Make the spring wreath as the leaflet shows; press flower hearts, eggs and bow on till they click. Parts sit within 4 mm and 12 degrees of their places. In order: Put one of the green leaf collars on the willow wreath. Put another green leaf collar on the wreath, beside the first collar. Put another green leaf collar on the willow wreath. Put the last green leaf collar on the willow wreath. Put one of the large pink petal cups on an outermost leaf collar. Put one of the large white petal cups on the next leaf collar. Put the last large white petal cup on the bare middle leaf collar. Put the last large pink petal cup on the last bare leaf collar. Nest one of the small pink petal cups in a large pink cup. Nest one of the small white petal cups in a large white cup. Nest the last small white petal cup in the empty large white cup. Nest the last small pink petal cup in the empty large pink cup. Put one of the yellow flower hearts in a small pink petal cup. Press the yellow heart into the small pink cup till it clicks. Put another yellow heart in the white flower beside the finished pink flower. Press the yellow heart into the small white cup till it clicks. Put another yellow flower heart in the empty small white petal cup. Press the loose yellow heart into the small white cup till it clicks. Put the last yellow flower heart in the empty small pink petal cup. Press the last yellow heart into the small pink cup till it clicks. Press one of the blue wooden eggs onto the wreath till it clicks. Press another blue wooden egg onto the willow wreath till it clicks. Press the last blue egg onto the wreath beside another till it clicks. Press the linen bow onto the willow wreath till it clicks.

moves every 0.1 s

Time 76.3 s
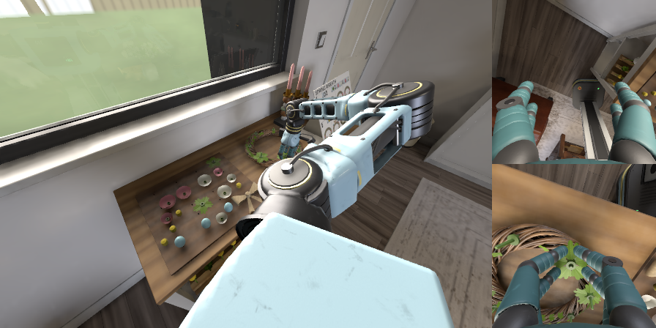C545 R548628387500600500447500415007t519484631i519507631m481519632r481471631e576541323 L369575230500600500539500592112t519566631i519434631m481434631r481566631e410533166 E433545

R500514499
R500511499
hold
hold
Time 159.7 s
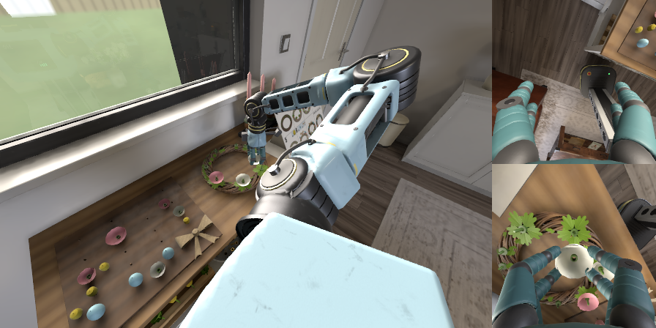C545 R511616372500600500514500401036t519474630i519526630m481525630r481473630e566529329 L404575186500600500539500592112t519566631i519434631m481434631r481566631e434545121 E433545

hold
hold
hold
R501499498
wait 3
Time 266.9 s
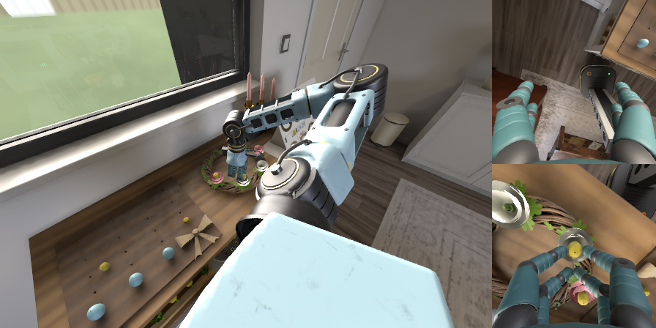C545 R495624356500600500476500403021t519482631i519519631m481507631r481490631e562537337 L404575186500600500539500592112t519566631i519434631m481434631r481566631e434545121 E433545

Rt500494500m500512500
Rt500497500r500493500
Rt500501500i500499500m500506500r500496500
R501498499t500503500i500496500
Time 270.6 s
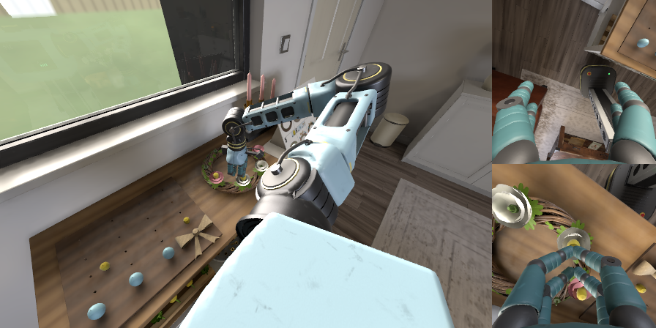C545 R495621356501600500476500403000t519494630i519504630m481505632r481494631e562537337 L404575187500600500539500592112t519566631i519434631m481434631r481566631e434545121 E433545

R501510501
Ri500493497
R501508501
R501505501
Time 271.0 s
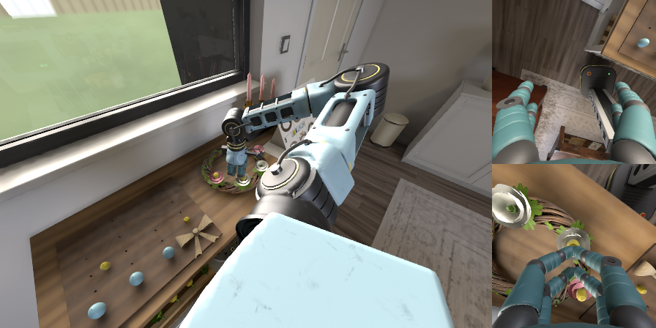C545 R495622357501600500476500403000t518494630i519504630m481505632r481494631e562537338 L404575187500600500539500592112t519566631i519434631m481434631r481566631e434545122 E433545

R501503501
R501501501
R501500501
hold
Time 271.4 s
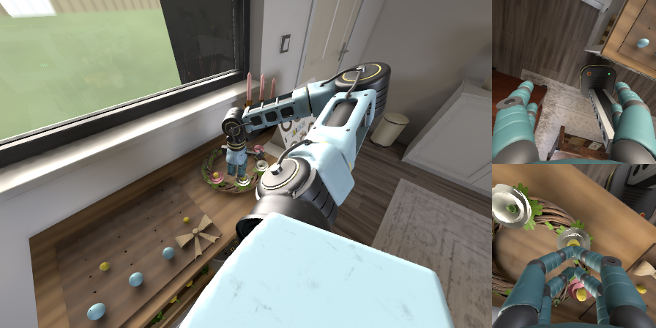C545 R495621356501600500476500403000t519495630i519504630m481505632r481494631e562537337 L404575186500600500539500592112t519566631i519434631m481434631r481566631e434545121 E433545

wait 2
R501498500t500502499i500495498m500493496r500507497
R501494500t500493501i500505500m500503499r500497499
R501485500t500485501i500516501m500514500r500486500e507500495
R497476497t500483501i500519501m500518500r500483500
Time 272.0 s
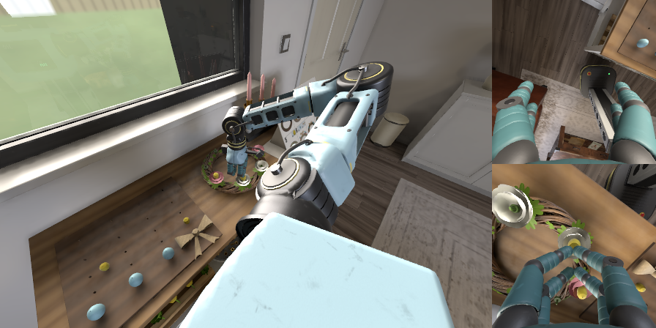C545 R495620356500600500476500403004t519488631i519509631m481509631r481491631e563536335 L404575186500600500539500592112t519566631i519434631m481434631r481566631e434545121 E433545

R485469488
R470468477t500494500
R456476466
R447487460
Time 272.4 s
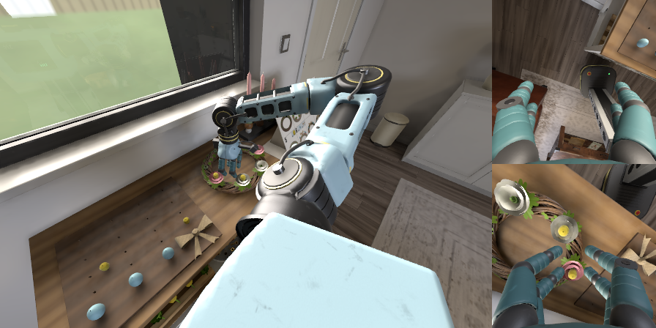C545 R487610351500600500476500403031t519476631i519524632m481524631r481477631e561539338 L404575186500600500539500592112t519566631i519434631m481434631r481566631e433545121 E433545

R443496457
R441501456
R441502456
R441502455
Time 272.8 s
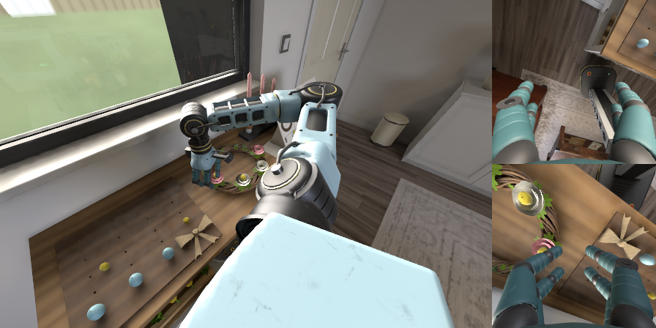C545 R469610338501600500476500403032t519476631i519524632m481524631r481476631e544551348 L404575186500600500539500592112t519566631i519434631m481434631r481566631e434545121 E433545

R441502455
R441502455e424543505
R441503455
R442504455
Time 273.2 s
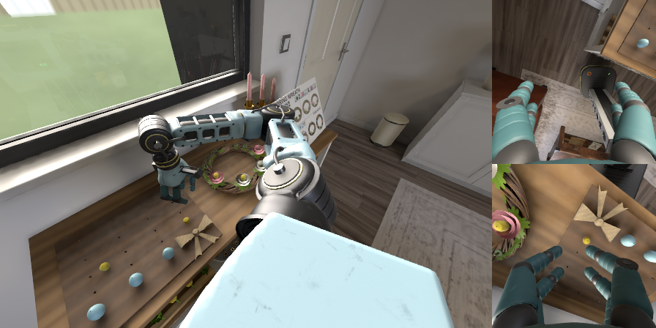C545 R450611324501600500476500403032t519476631i519524632m481524631r481476631e520566351 L404575186500600500539500592112t519566631i519434631m481434631r481566631e434545121 E433545

R442507455
R442509456
R443513456
R443515456
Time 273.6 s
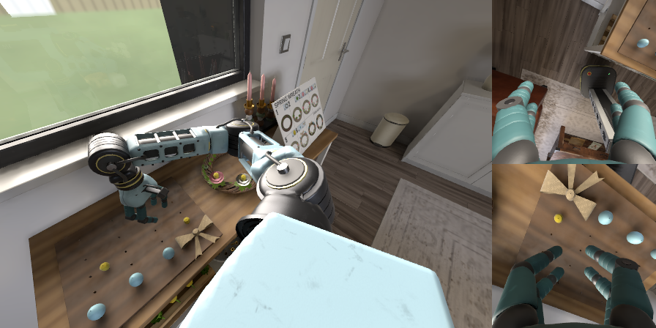C545 R434613312501600500476500403032t519476631i519524632m481524631r481476631e497574345 L405575186500600500539500592112t519566631i519434631m481434631r481566631e434545121 E433545

R444518457
R444520458
R445521458500500502500
R446522459
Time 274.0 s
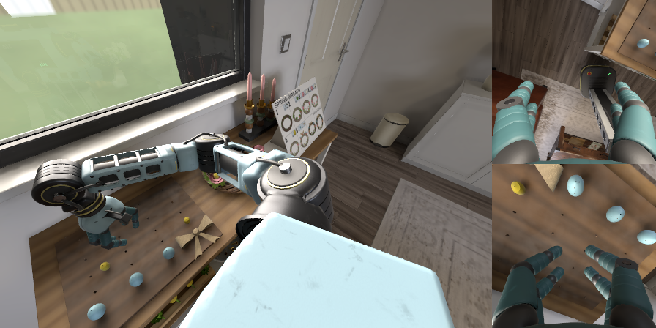C545 R414619297502600500476500403032t519476631i519524632m481524631r481476631e479577333 L405575186500600500539500592112t519566631i519434631m481434631r481566631e434545121 E433545

R450520463
R456518468
R467514476
R477510483
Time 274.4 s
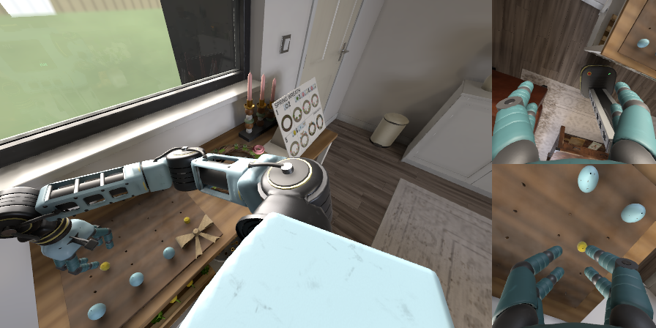C545 R399625285502600500476500403032t519476631i519524632m481524631r481476631e467577319 L405575186500600500539500592112t519566631i519434631m481434631r481566631e435545121 E433545

R487506491
R494503497
hold
hold
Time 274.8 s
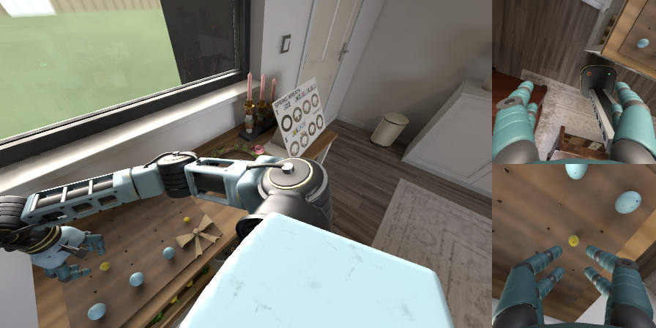C545 R395627283500600500476500403032t519476631i519524632m481524631r481476631e465576315 L405575186500600500539500592112t519566631i519434631m481434631r481566631e434545121 E433545

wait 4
R502500501
hold
hold
hold
R501508501
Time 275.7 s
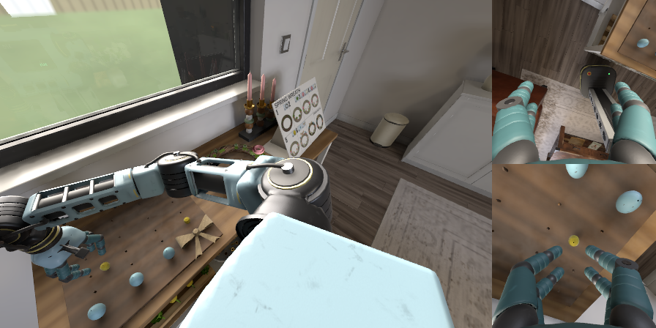C545 R395627283500600500476500403032t519476631i519524632m481524631r481476631e465576316 L405575186500600500539500592112t519566631i519434631m481434631r481566631e434545121 E433545

R501516501
R502525501
R502527501
R501524500
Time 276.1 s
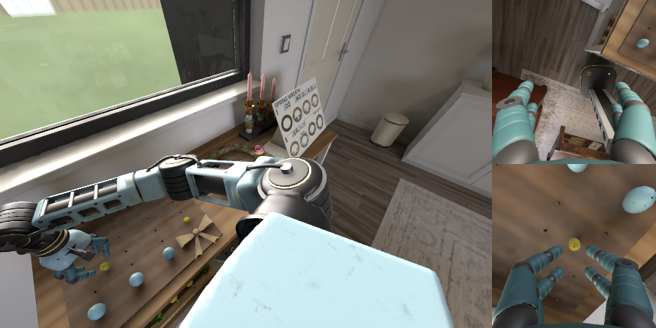C545 R395633283500600500476500403032t519476631i519524632m481524631r481476631e465579315 L405575186500600500539500592112t519566631i519434631m481434631r481566631e434545121 E433545

R501518500
R501511500
hold
hold
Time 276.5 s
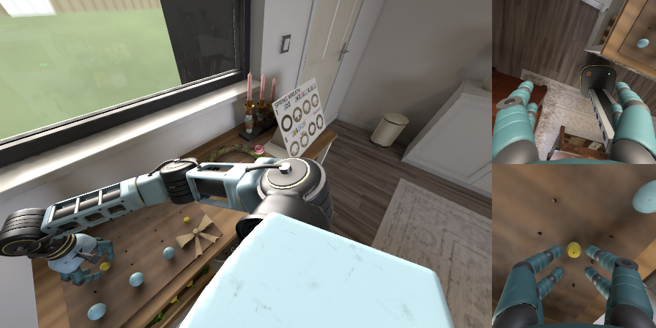C545 R395638283500600500476500403032t519476631i519524632m481524631r481476631e466580314 L405575186500600500539500592112t519566631i519434631m481434631r481566631e434545121 E433545

hold
hold
Rt500506500i500494500m500494500r500506500
hold
Rt500506500i500494500m500494500
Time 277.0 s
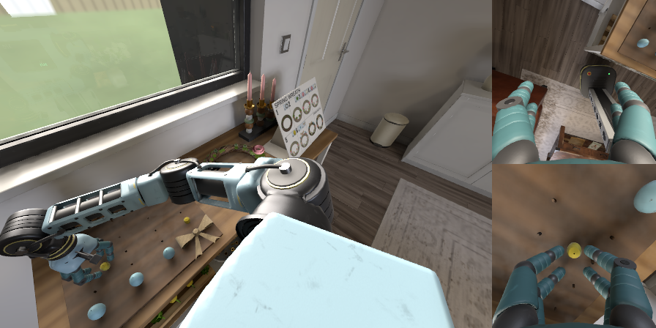C545 R395638283500600500476500403024t519480631i519521632m481521631r481480631e466580314 L405575186500600500539500592112t519566631i519434631m481434631r481566631e434545121 E433545

Rt500506500i500494500m500494500r500506500
Rt500506500i500494500m500494500r500506500
Rt500506500i500494500m500494500r500506500
Rt500500499i500499499m500494499r500506499
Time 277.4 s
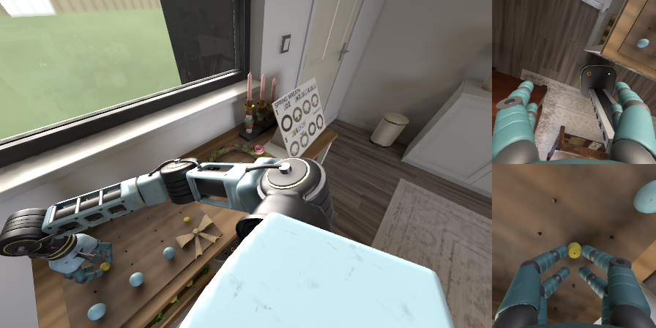C545 R395638283500600500476500403016t519485632i519517632m481514631r481486631e466580314 L405575186500600500539500592112t519566631i519434631m481434631r481566631e434545121 E433545

Rm500494500r500506500
Rm500494500r500505500
Rm500495500r500505500
Rm500495500r500505500
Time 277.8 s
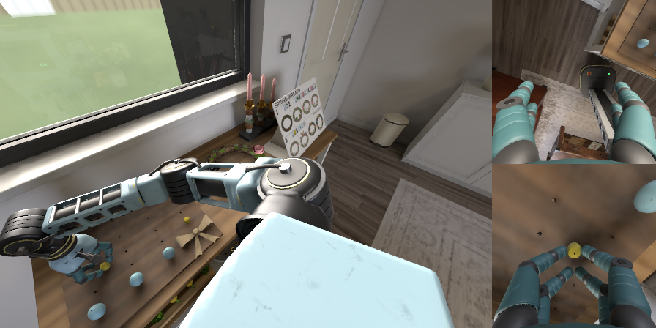C545 R395638283500600500476500403018t519483631i519518631m481508631r481492631e466580314 L405575186500600500539500592112t519566631i519434631m481434631r481566631e434545121 E433545

Rt500503499i500494498m500496498r500504498
Rt500507498i500489496m500492495r500508495
Rt500509496i500485494m500488493r500512493
R502498500t500509497i500486495m500489494r500511494
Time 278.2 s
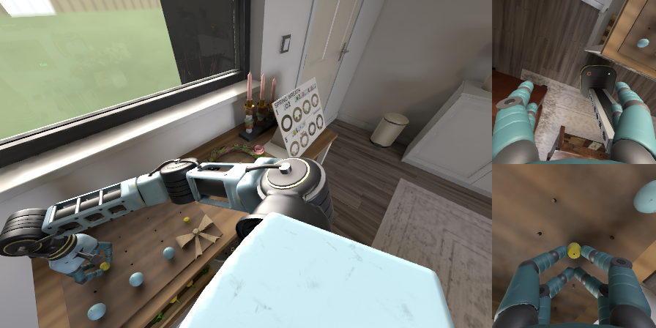C545 R395638283500600500476500403015t519485631i519516631m481506630r481494630e466580314 L405575186500600500539500592112t519566631i519434631m481434631r481566631e434545121 E433545

R502493500
R501485500
R501473501
R501464501
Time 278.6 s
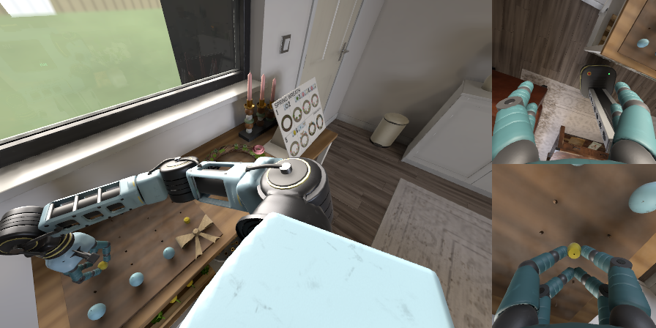C545 R395635283500600500476500403015t519485630i519516631m481506630r481494630e465579315 L405575186500600500539500592112t519566631i519434631m481434631r481566631e434545121 E433545

R501463501
R502469500
R502480500
hold
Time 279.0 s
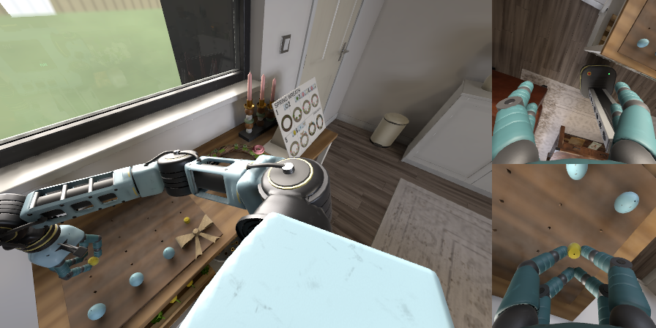C545 R395625283500600500476500403015t519485630i519516631m481506630r481494630e465575316 L405575186500600500539500592112t519566631i519434631m481434631r481566631e434545121 E433545

R501496501
R501498501
hold
hold
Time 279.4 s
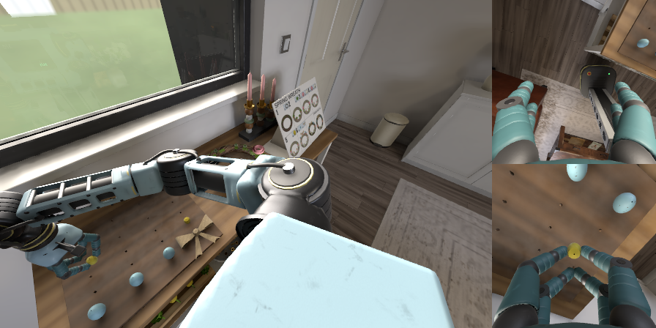C545 R395624283500600500476500403015t519485630i519516631m481506630r481494630e464575316 L405575186500600500539500592112t519566631i519434631m481434631r481566631e434545121 E433545

R510497507
R520495515
R534492528
R545490538
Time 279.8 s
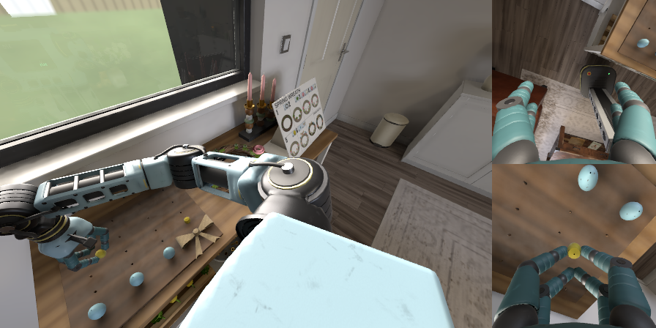C545 R401622288499600500476500403015t519485630i519516631m481506630r481494630e468576322 L405575186500600500539500592112t519566631i519434631m481434631r481566631e435545121 E433545

R554489544
R558488547
R559489548
R560490548
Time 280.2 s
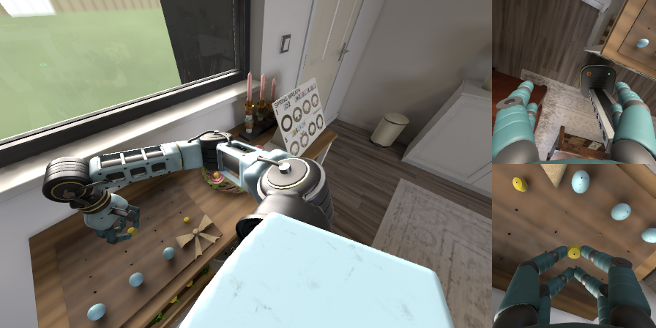C545 R418618303499600500476500403015t519485630i519516631m481506630r481494630e483576337 L405575186500600500539500592112t519566631i519434631m481434631r481566631e434545120 E433545

R560494548
R560496548
R560498548
R560499548
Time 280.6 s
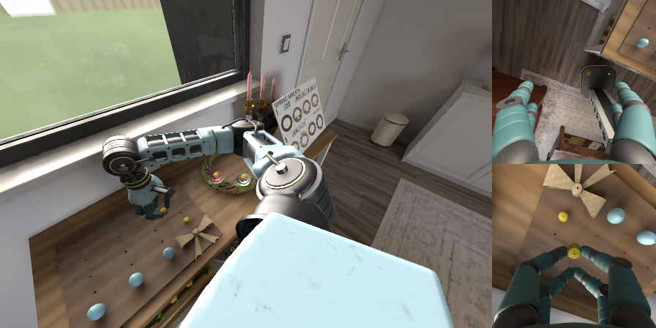C545 R437617317499600500476500403015t519485630i519516631m481506630r481494630e504574347 L405575186500600500539500592112t519566631i519434631m481434631r481566631e434545120 E433545

R560499548
R560500548
R560499548
R560499548
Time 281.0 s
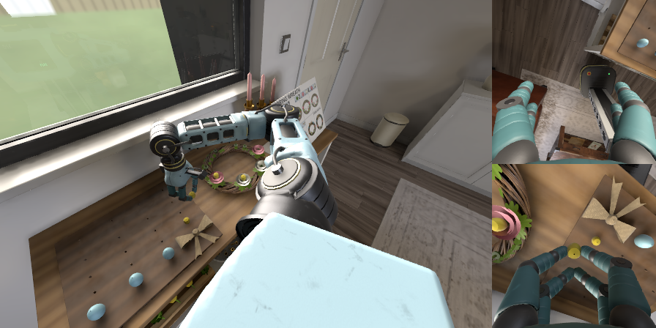C545 R455617333499600500476499403015t519485630i519516631m481506630r481494630e527565351 L404575186500600500539500592112t519566631i519434631m481434631r481566631e434545120 E433545

R560499548
R560499548
R560499547
R559499547e546459476
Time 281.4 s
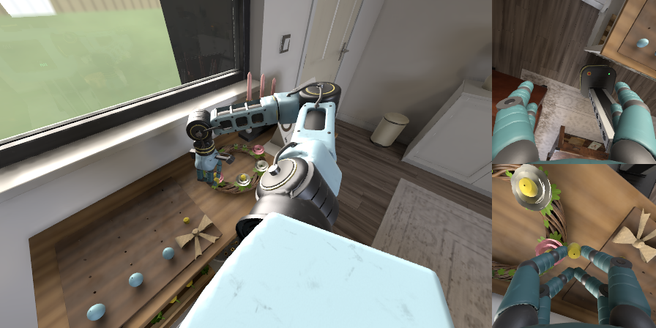C545 R474617348500600499476499403015t519485630i519516631m481506630r481494630e547549347 L404575186500600500539500592112t519566631i519434631m481434631r481566631e434545120 E433545

R559499547
R559499547
R559499547
R558499546
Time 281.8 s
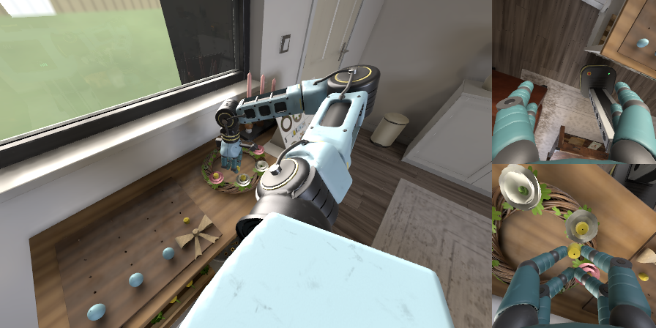C545 R492618363499600499476499403015t519485630i519516631m481506630r481494630e559539339 L404575186500600500539500592112t519566631i519434631m481434631r481566631e434545121 E433545

R554499543
R548499538
R537499529
R527499521
